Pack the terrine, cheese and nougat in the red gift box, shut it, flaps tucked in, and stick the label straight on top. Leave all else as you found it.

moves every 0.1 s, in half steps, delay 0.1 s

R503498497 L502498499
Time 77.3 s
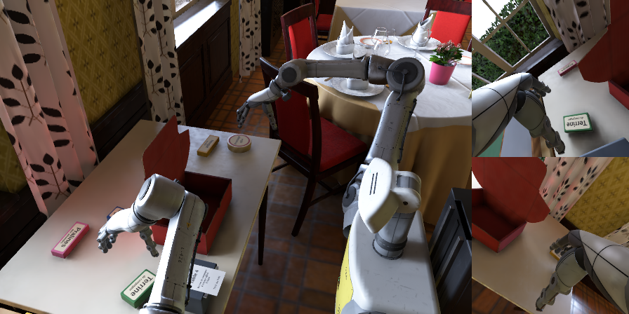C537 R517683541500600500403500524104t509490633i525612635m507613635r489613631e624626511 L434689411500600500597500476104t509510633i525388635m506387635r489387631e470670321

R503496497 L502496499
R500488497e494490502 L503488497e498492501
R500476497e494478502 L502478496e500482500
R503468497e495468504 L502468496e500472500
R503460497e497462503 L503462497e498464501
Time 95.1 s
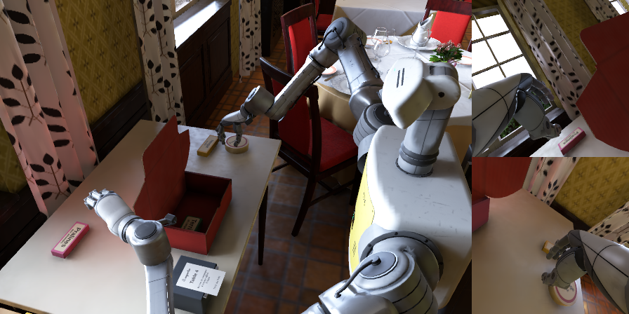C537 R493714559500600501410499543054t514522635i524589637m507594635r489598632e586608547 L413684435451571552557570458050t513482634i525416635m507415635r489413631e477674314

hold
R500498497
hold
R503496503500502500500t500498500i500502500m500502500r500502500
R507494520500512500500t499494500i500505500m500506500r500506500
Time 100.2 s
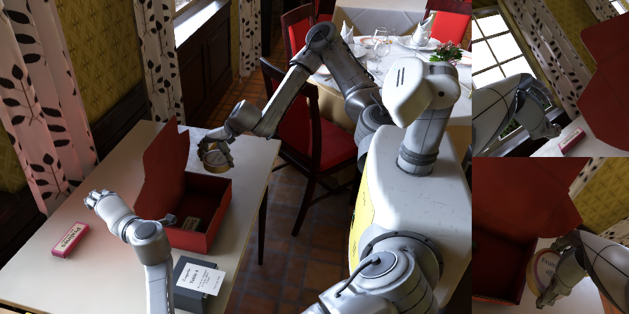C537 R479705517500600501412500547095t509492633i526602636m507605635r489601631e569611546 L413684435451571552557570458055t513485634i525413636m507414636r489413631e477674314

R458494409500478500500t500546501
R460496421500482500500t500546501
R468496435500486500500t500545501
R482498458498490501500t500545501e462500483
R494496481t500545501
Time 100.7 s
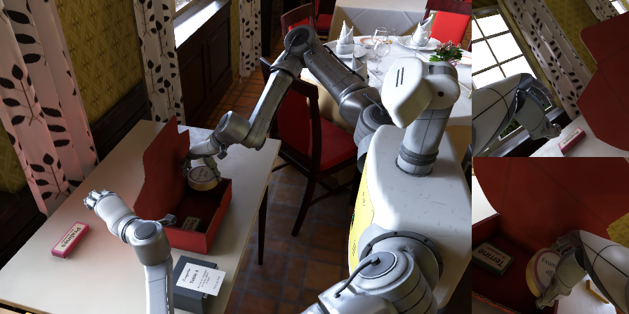C537 R469704495500600501405500530095t509492633i526602636m507605635r489601631e552612541 L413684435451571552557570458055t513485634i525413636m507414636r489413631e477674314

Rt500545501
R503496500500500500500t500545501
Rt500545501
Rt500545501
Rt500545501
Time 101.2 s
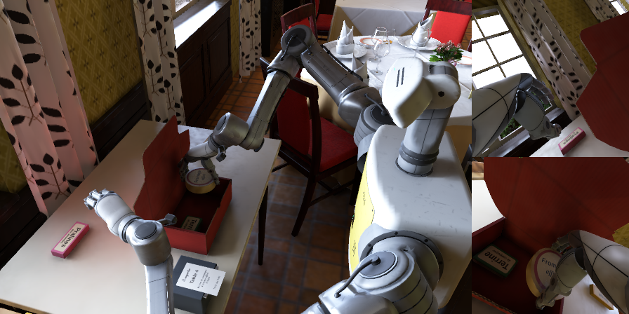C537 R468704493500600500404500528095t509492633i526602636m507605635r489601631e550612540 L413684435451571552557570458055t513485634i525413636m507414636r489413631e477674314

R502502499t500545501
R502530499t500545501
R502560499t500545501
R502574499t500545501
R502574499t500545501e476554497
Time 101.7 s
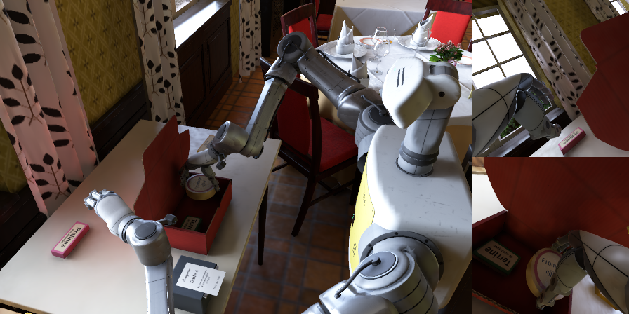C537 R468714493500600500404500528095t509492633i526602636m507605635r489601631e548617540 L413684435451571552557570458055t513485634i525413636m507414636r489413631e477674314

R503572497t500545501e478552496
R503566497t500545501e478552493
R502548499t500545502e486540496
R502530499t500545502e486524493
R504514499t500545502e492510497
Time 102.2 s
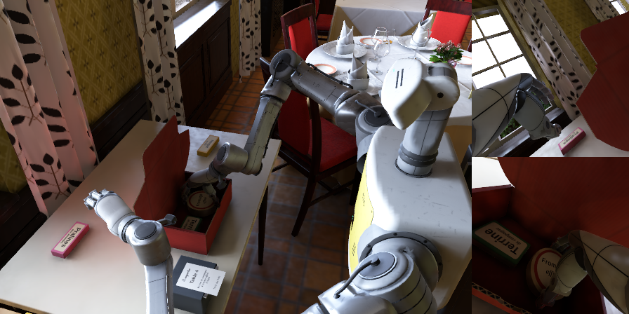C537 R468731493500600500404500528095t509492633i526602636m507605635r489601631e543630539 L413684435451571552557570458055t513485634i525413636m507414636r489413631e477674314

Rt500545502e496504498
Rt500545502
Rt500545502
R500498497t500534503i498480500m500487500r500495500
Rt500511502i499493500m500496500r500498500
R502498499t500499500i500501500m500501500r500501500
hold
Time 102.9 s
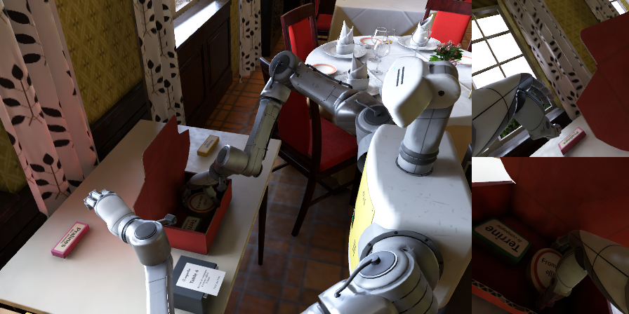C537 R468733493500600500404500528098t509490633i526603635m507606635r489602631e543631539 L413684435451571552557570458055t513485634i525413636m507414636r489413631e477674314

Rt500500499i500501500m500501500r500501500
Rt500500499m500501500r500501500
Rt500497498i500503500m500503500r500503500
Rt499493496i500509500m500508499r500508500
Ri499512498m500510498r500512499
Ri499509497r500511498
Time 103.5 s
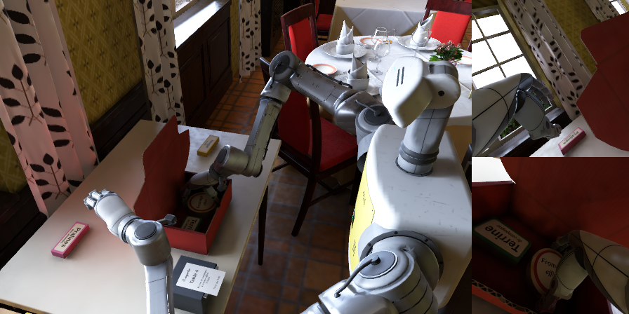C537 R468732493500600500404500528104t508486630i526608635m507610635r489606631e543631539 L413684435451571552557570458055t513485634i525413636m507414636r489413631e477674314

R502494499t500499500r500507498
R502472499t500501501
R502446499t500502502r500501499
R504420502t500503502
R509404511e528430505
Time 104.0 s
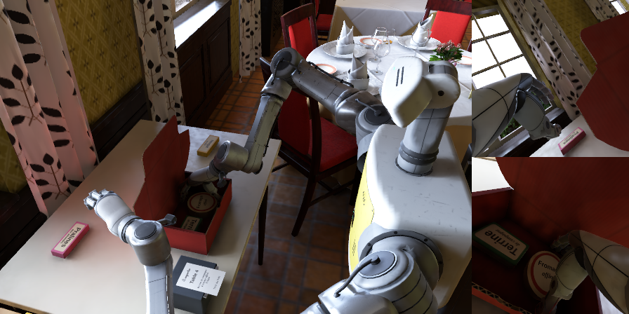C537 R468727493500600500404500528104t508483629i525617632m507617633r489618629e545627540 L413684435451571552557570458055t513485634i525413636m507414636r489413631e477674314

R526412533
R543432558500502500500
R553458576
R555478588502504499500
R549492593e577484513
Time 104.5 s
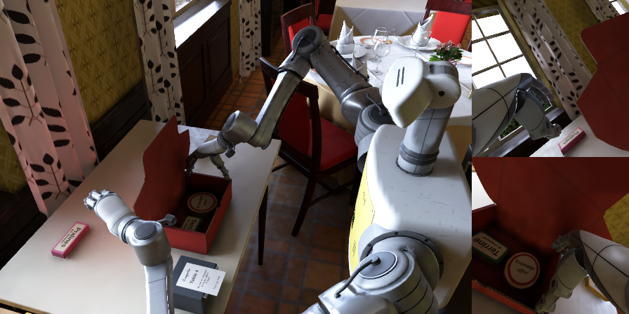C537 R476707505499600500404499529104t508485631i525617632m507617633r489618629e563613545 L413684435451570552557570458055t513485634i525413636m507414636r489413631e477674314

R536496596499502498500
R518498601499504498500
R504500602
R490502601501504502500
R480502602
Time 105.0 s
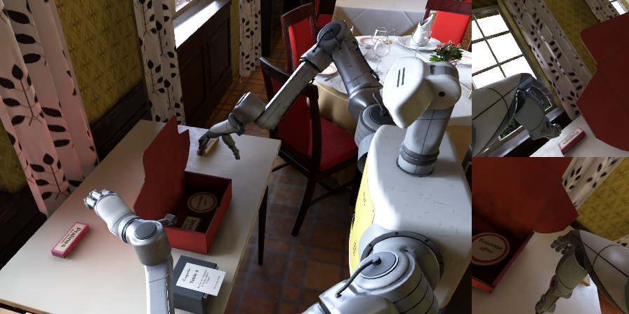C537 R483707532500600499405501532104t508485631i525617632m507617633r489618629e581611548 L413683435451570552557570458055t513485634i525413636m507414636r489413631e477674314

R476502600503504500500
R473504600
R472504599501504502500
R472502599501504502500e458512497
R473502600e451516495
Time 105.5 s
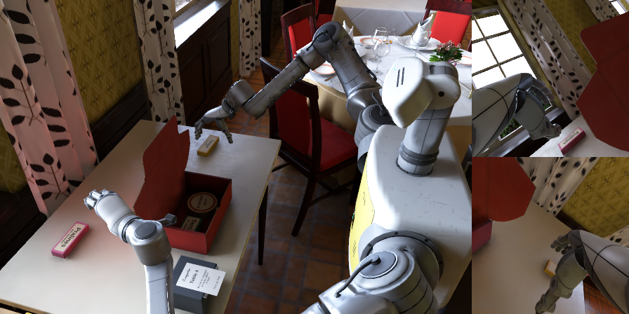C537 R476709561500600499406500535104t508485631i525617632m507617633r489618629e576612547 L413684435451571552557570458055t513485634i525413636m507414636r489413631e477674314

R473504597503504500500e446528496
R476502579e455532497
R484500558e458522494
R492498531
hold
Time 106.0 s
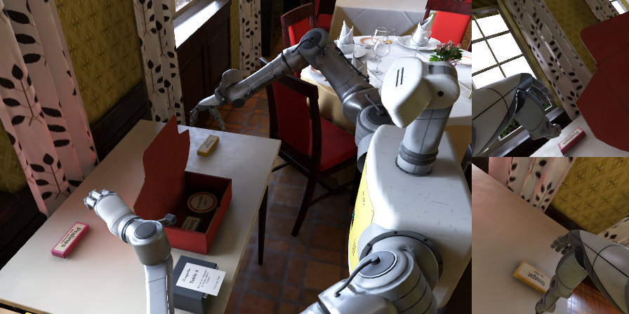C537 R469710585500600499407500536104t508485631i525617632m507617633r489618629e565617546 L413684435451571552557570458055t513485634i525413636m507414636r489413631e477674314

hold
hold
R502536496t500502501i500498501m500497501r500499501
R500576497t501505503i500495503m500494502r500495503
R500592497t501509503i500492503m500491502r500492502
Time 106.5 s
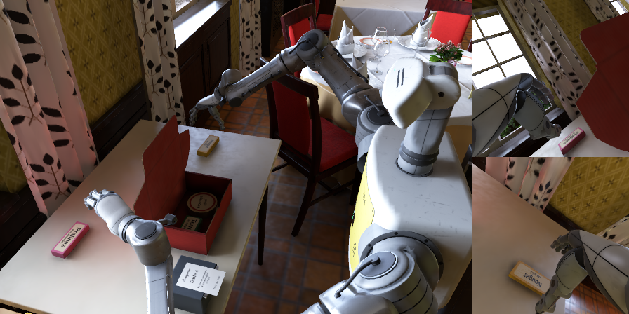C537 R469713586500600500407500537104t508486631i525617632m507617633r489618629e563618546 L413683435451570552557570458055t513485634i525413636m507414636r489413631e477674314

R500586497t502510502i500490502m500489501r500490501
R502564496t501509501i500490501m500489500r500489500e482560500
R503538495i500491500m500489500r500489500e487544500
R505516496i500490500m500490500r500489500
R502504496t501504500i500490500m500489500r500490500
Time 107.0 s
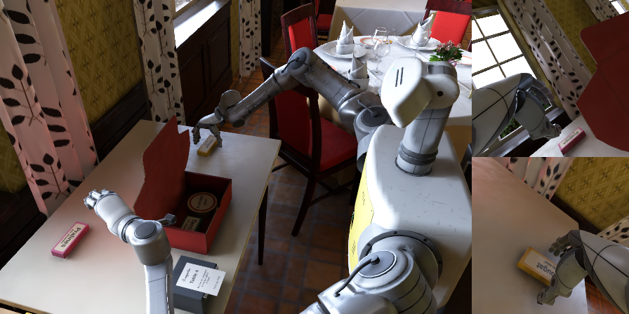C537 R468733586500600500407500537087t510499634i525602636m507601635r489602631e558632546 L413684435451571552557570458055t513485634i525413636m507414636r489413631e477674314

Rt501507500i500489500m500489500r500490500
Rt502509500i500489500m500489500r500489500
Rt502510500i500489500m500489500r500489500
Rt502511500i500489500m500489500r500489500
Rt502511500i500489500m500489500r500489500
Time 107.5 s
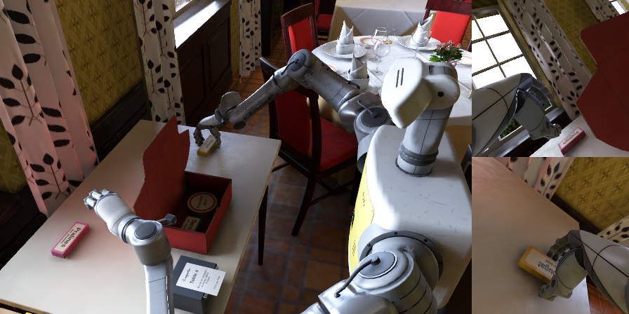C537 R468734586500600500407500537060t512508634i525585636m507584635r489585631e558633546 L413684435451571552557570458055t513485634i525413636m507414636r489413631e477674314

Rt502511500i500489500m500495500r500490500
Rt502511500i500495500m500502500r500496500
Rt500506499i500496499m500497499r500498500
Rt501522496i499488497m500492498r500497499
Rt503535490i498479493m499487496r500495499
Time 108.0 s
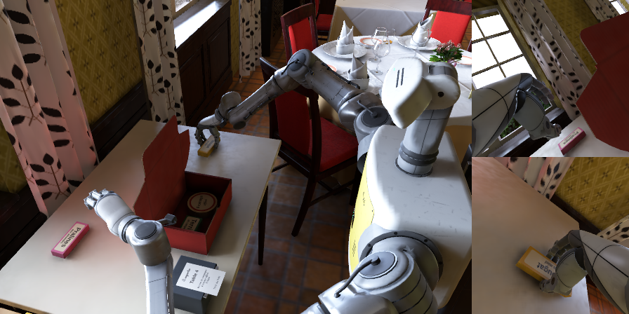C537 R468734586500600500407500537042t513518634i525576636m507577635r489575631e558633546 L413684435451570552557570458055t513485634i525413636m507414636r489413631e477674314

Rt504540487i498477492r500494498
Rt504542486i497475492m499486496
Rt504542486m500486496
Rt504542486
R503496495t504541487r500495499
R502496493t503538488i499477492m500487496
Rt503536489i499479493m500488496r500496499
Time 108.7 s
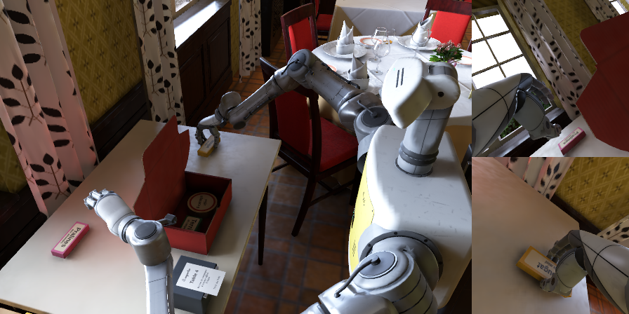C537 R468734586500600500407500537039t513519634i524574636m507574636r489574631e558633546 L413684435451571552557570458055t513485634i525413636m507414636r489413631e477674314

R503496495t503534491i498480494m500489497
Rt502532491i498482494
Rt502531492m499490497
R503484495t502530493i498483495
R503460495t502530493
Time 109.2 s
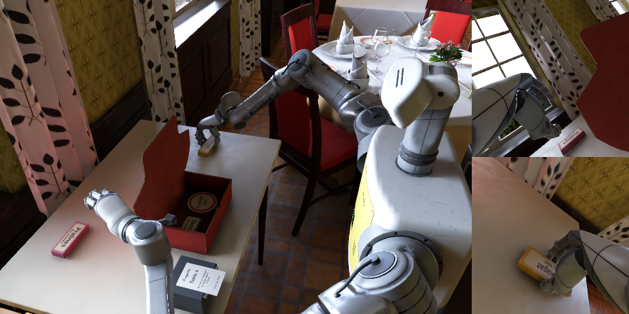C537 R468734586500600500407500537039t513519634i525574636m507574636r489574631e558633546 L413684435451571552557570458055t513485634i525413636m507414636r489413631e477674314

R507438478t502531492i498483495
R516426449500498500500t502532492
R523430422t503535490i498481494m500489496
R528444407499496498500t503536490i498480494
R529456399t503537489
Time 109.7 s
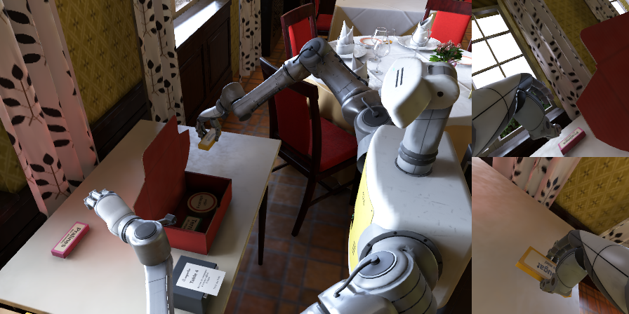C537 R471719577500600501407499536039t513518634i525574636m507574636r489574631e570624548 L413684435451570552557570458055t513485634i525413636m507414636r489413631e477674314

R527462397497496500500t503537489i498479493
R523466395t503537489
R519470394499496498500t503536489e516486500
R512474392t503536489i498480493e499490498
R499480389t502535490i498480494e483498499
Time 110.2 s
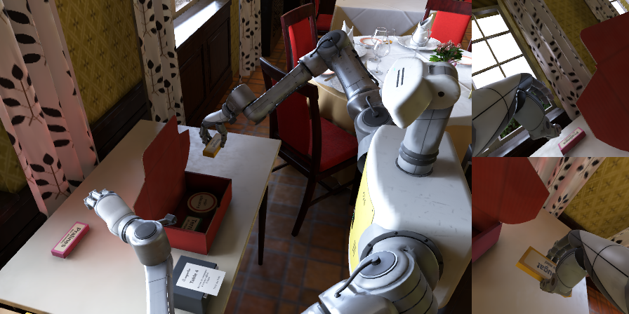C537 R477709549500600501406499533039t513519634i525574636m507574636r489574631e581618549 L413684435451570552557570458055t513485634i525413636m507414636r489413631e477674314

R489486390497496500500t502535490e465502496
R481490389t502535490
R477494391t502535491
R475494392500498500500t502534491i498481494
R474494393500496500500t502534491
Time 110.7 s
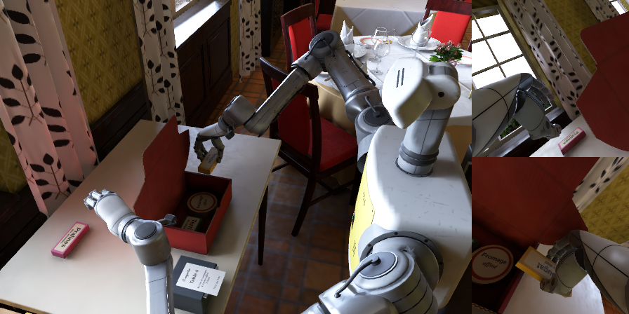C537 R474705520500600500405500532039t513519634i525574636m507574636r489574631e573620548 L413684435451571552557570458055t513485634i525413636m507414636r489413631e477674314

R474494393499496498500t502534491e419512480
R474494393t502533491e414510474
R474496393500498500500t502533491e412514468
R477496403500498500500t502533491e419512467
R481494424500498500500t502533491
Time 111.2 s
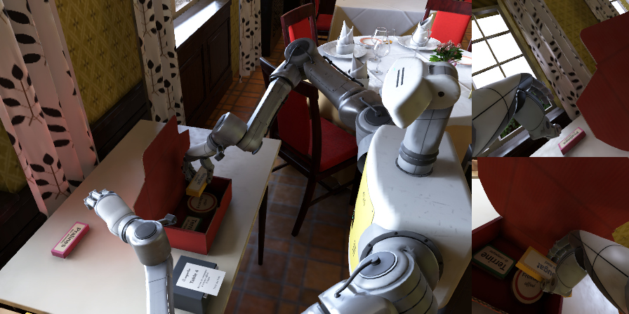C537 R466705491500600500404500529039t513518634i525574636m507574636r489574631e552623543 L413684435451571552557570458055t513485634i525413636m507414636r489413631e477674314

R489494451t502533491
R497498479t502533491
Rt502533491
Rt502533491
Rt502533491
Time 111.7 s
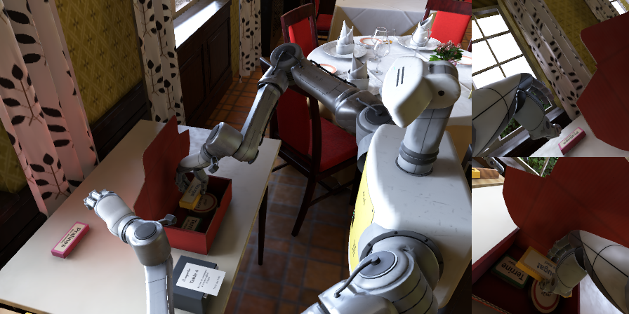C537 R463704480500600500404500529039t513518634i525574636m507574636r489574631e543625538 L413684435451570552557570458055t513485634i525413636m507414636r489413631e477674314

Rt502533491
Rt502533491
R501498502t502533491
Rt502533491
Rt502533491
Rt502533491
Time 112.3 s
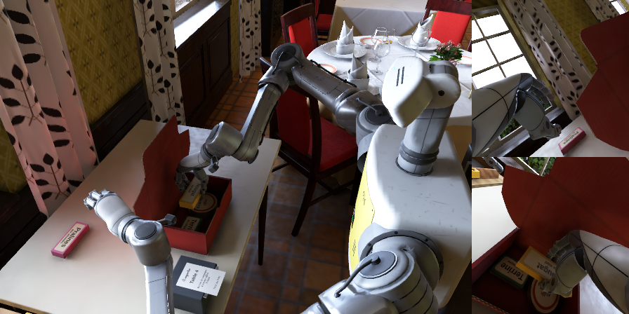C537 R463704480500600500404500529039t513518634i525574636m507574636r489574631e543625538 L413684435451570552557570458055t513485634i525413636m507414636r489413631e477674314

Rt502533491
R502504499t502533491
R502532499t502533491
R502564499t502533491
R502578499t502533491
R502574499t502533491e485550492
R504554499t502533491e488538492
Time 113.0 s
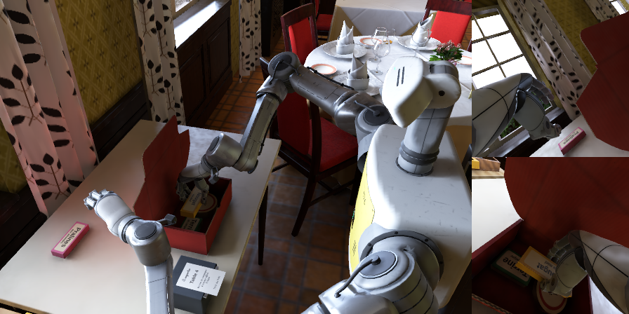C537 R463716480500600500404500529039t513518634i525574636m507574636r489574631e541634538 L413684435451571552557570458055t513485634i525413636m507414636r489413631e477674314

R504534499t501533491e493526495
R503514500t501533491
Rt501533491
Rt501533491
Rt501533491
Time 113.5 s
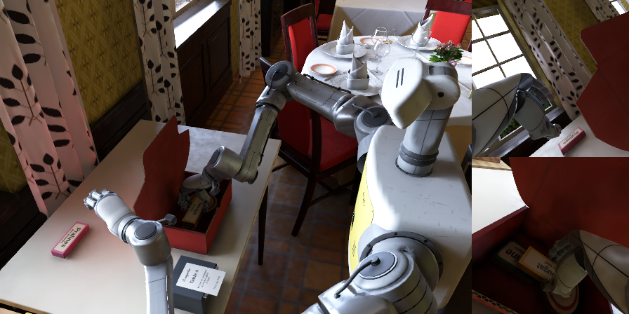C537 R463725481500600500404500529039t513518634i525574636m507574636r489574631e540639537 L413684435451571552557570458055t513485634i525413636m507414636r489413631e477674314

R500498497t501526494i499486496m500492497r500497500 L505498503
Rt500509499i500495499m500497499r500499500 L523500520
Rt500499500i500501500m500501500r500501500 L537500537
L528500529
R504494499m500501500r500501500 L512498511
R503474497t500500499i500501500m500501500r500501500
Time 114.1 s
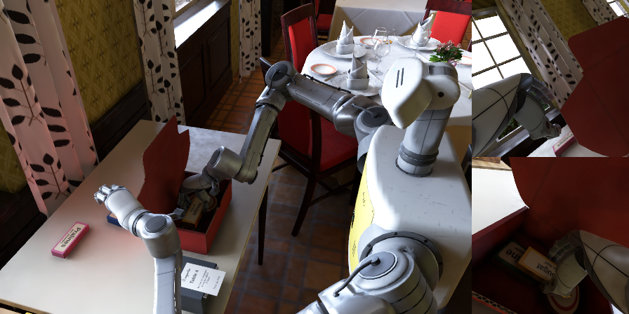C537 R463725480500600500404500529043t513516634i525575636m507575636r489575631e540639537 L418684441451570552557570458055t513485634i525413636m507414636r489413631e477676319

R503448500t500498500i500503500m500503500r500503500
R506426513501498504500t499496500i500509500m500508500r500508500
R511418531499494511500t499495500i500511499m500510499r500510500e548446525
R517428557499490520500t500498500r500508500
R524444577499486527500t500501500i500503500
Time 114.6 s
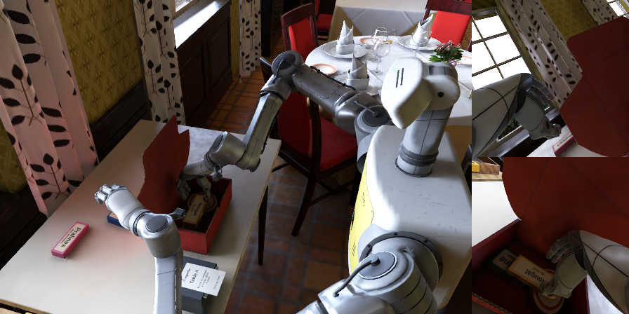C537 R464711484496600500404496527054t512513634i525583636m507583636r489583631e546630541 L418684441451570552557570458055t513485634i525413636m507414636r489413631e477676319

R528462590498486528500t500503500r500502500
R527472596498488525500
R526474597498490525500
R527474596498490525500
R527474596500488524500
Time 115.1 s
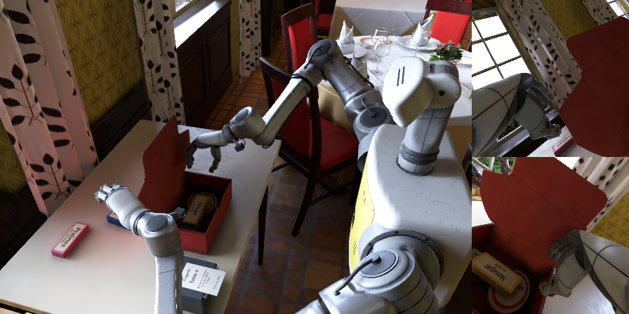C537 R469700508472596497405472516056t513514634i525586636m507586635r489587631e577626550 L418684441451571552557570458055t513485634i525413636m507414636r489413631e477676319

R527476593498488523500
R523484573499492517500e555506500
R516492549499494511500e531514499
R509492537499494508500e524530500
R509492535498496507500e531548502
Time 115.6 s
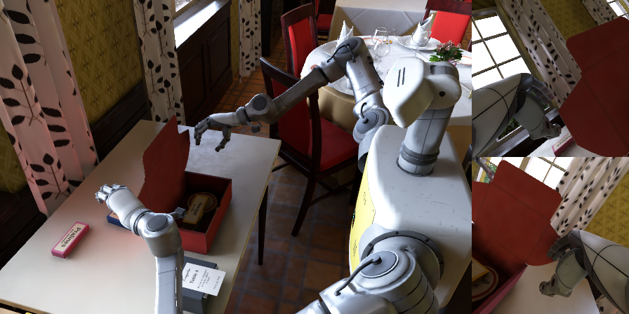C537 R474694529455589494411455507056t513515634i525586636m507586635r489587631e597626550 L418684441451571552557570458055t513485634i525413636m507414636r489413631e477676319

R510490539498496507500
R505484551499496511500
R498480562499496514500
R484474561499494517500e507616486
R449474533500492518500e463602487
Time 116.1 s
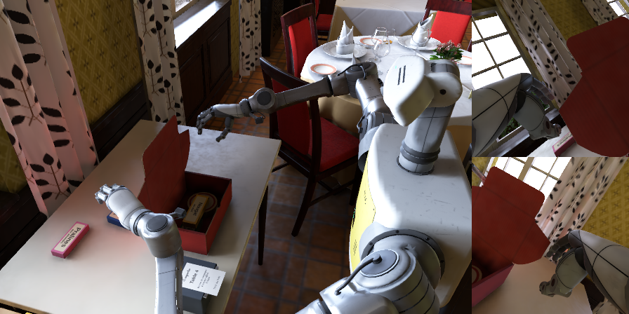C537 R475691542448585491415448504056t513515634i525586636m507586635r489587631e607649549 L418684441451570552557570458055t513485634i525413636m507414636r489413631e477676319

R418474503500492521500
R405478482500492521500
R411484471501492520500
R427486471502492517500
R449486478500496513500
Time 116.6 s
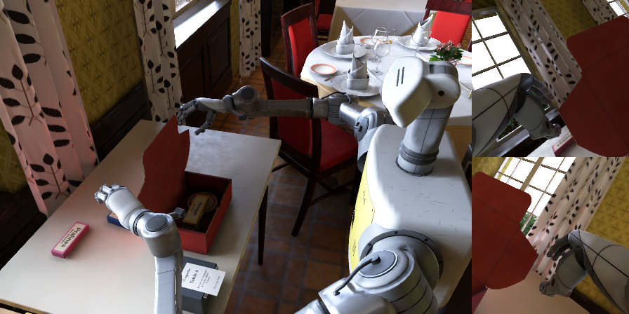C537 R455686544435574485425434497056t513515634i525586636m507586635r489587631e591672545 L418684441451571552557570458055t513485634i525413636m507414636r489413631e477676319

R474490485
R493494492500500503500
hold
hold
R514496480499500498500 L521498503500500497500
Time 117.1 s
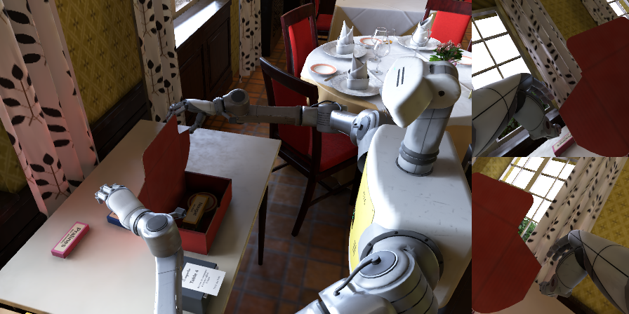C537 R447684541431571483429430496056t513515634i525586636m507586635r489587631e584678542 L418684441451570552557570458055t513485634i525413636m507414636r489413631e477676319

R527496461497498497500 L542498509500498494500
R537496460493498492500 L551498506502500490500e497498503
R538500467491498487500 L549500502503502485500e495488497
R530500464489496481500 L546500508499504477500e488478505
R523502459488496474500t501503501 L540500516495504473500e483468514
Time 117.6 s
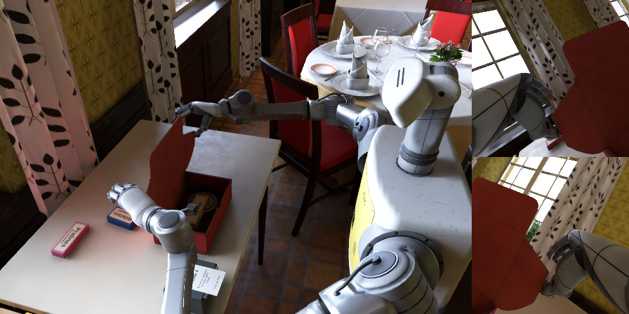C537 R454684534436574480425434498058t512512634i525586636m507586635r489587631e591670546 L428684442457573552562566458057t512487634i525413636m507414636r489413631e477675318

R513496463487498469500t501504501 L531496521494502468500t501496500e477456525
R502490469485500468500t501505501 L520492523494500466500e474448531
R496492474485500468500t501504500 L511492522494500463500t501496500
R496494477487500466500t501504500 L507494520494500463500
R493498480487500466500t501503499 L504498520493500464500
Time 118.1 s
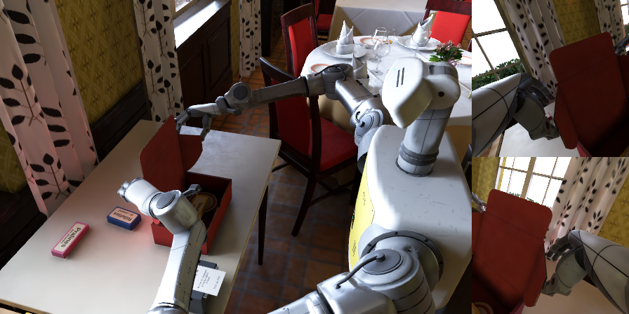C537 R457685525458585468410457503056t513515635i525586636m507586635r489587631e586645551 L435685448482585549578543454055t513485634i525413636m507414636r489413631e471664323

R491500481487498466500 L503502519493502464500
R493504480486496465500 L504504517494502466500
R494506478484496466500 L507504518495502464500
R496506477485498468500 L507506518495504464500e489462533
R496508474487496469500t500499500e443482489 L510506518495504467500e490464535
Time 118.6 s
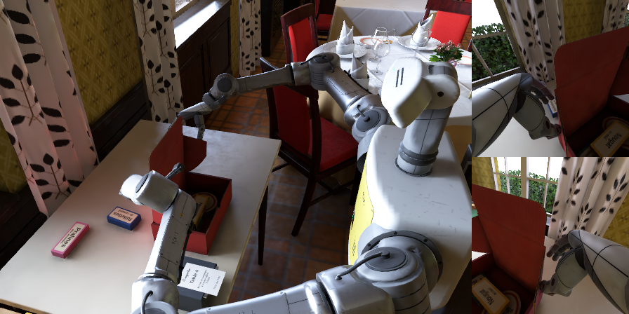C537 R456687520488589455401489505053t513517634i525586636m507586635r489587631e573637550 L437687453514589544586511451055t513484634i525413636m507414636r489413631e467653330

R501508470493496474500t500499500e447460488 L516506518492502475500e497482521
R508508469501498483500e464452489 L522508516491502484500e496484535
R523508475505500503500t500499500e508470501 L531508505497500505500
R537506481508500525500 L539508493505498527500t500499500
R542510482510500533500 L544512486509500535500t500501500
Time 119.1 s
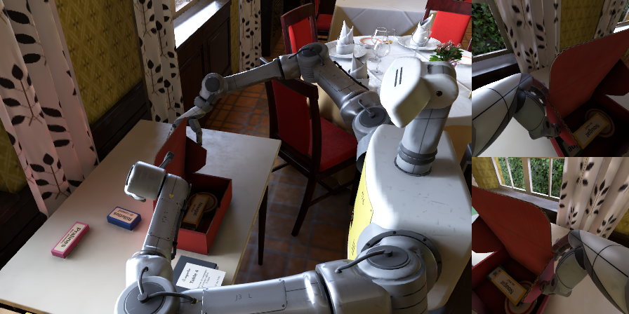C537 R458690513504587451400506503054t513516634i525586636m507586635r489587631e566627548 L442690458530587539585494448054t513484634i525413636m507414636r489413631e466648336

R539512484510500536500 L542514487512500535500t500501500
R535518486510498536500t500499501 L538520489512500535500
R532520485509500535500 L535522488512500535500t500501500
R531524484509500535500 L533524490512500535500e525572486
R529526485510500536500 L532526491512500535500i500501500
